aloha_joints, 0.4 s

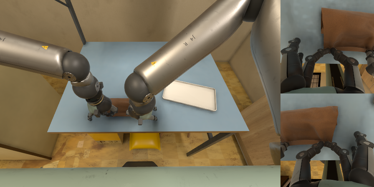R joints 113 2 -118 129 -62 -13 -57, 385 4 35, 29 5 -96, 1 -100 -5, 0, tips 0 -18 145, 23 77 145, 0 -1 144, -23 78 145. L joints 112 36 -123 135 -61 -5 -87, 388 151 33, 8 -5 -100, 0 -100 5, 0, tips 0 17 144, 23 -78 145, 0 1 144, -23 -78 145. Torso joints 676. Base. Camera 127 1 571, 57 -1 -82, -1 -100 0
[1.961, 0.629, -2.147, 2.354, -1.067, -0.095, -1.513, 0.00, 0.000, 0.017, 0.144, 0.023, -0.078, 0.145, 0.000, 0.001, 0.144, -0.023, -0.078, 0.145, 1.977, 0.029, -2.053, 2.249, -1.080, -0.230, -0.997, 0.00, 0.000, -0.018, 0.145, 0.023, 0.077, 0.145, 0.000, -0.001, 0.144, -0.023, 0.078, 0.145, 0.676, 0.000, 0.000, 0.000]

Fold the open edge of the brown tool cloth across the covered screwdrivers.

[1.963, 0.633, -2.147, 2.356, -1.067, -0.094, -1.516, 0.00, 0.000, 0.005, 0.139, 0.023, -0.088, 0.140, 0.000, 0.010, 0.136, -0.023, -0.088, 0.140, 1.978, 0.034, -2.054, 2.254, -1.079, -0.230, -0.998, 0.00, 0.000, -0.013, 0.143, 0.023, 0.088, 0.140, 0.000, 0.001, 0.143, -0.023, 0.088, 0.140, 0.675, 0.000, 0.000, 0.000]
